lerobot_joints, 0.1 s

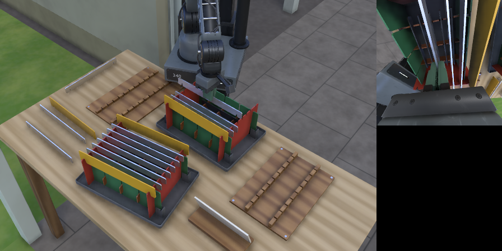R joints -22 10 125 0 46 -42, 388 131 991, 0 -1 -100, 90 -43 0, 2. Torso joints 523. Base. Camera 1472 341 1952, -68 -18 -71, -26 97 0
{"j1.pos": -22.0, "j2.pos": 9.7, "j3.pos": 124.8, "j4.pos": -0.5, "j5.pos": 45.9, "j6.pos": -41.9, "grip.pos": 3, "t1.pos": 523.0, "forward.pos": 0.0, "left.pos": 0.0, "turn_left.pos": 0.0}

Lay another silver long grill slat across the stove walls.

{"j1.pos": -22.9, "j2.pos": 10.1, "j3.pos": 124.4, "j4.pos": -0.2, "j5.pos": 45.8, "j6.pos": -41.2, "grip.pos": 0, "t1.pos": 523.0, "forward.pos": 0.0, "left.pos": 0.0, "turn_left.pos": 0.0}
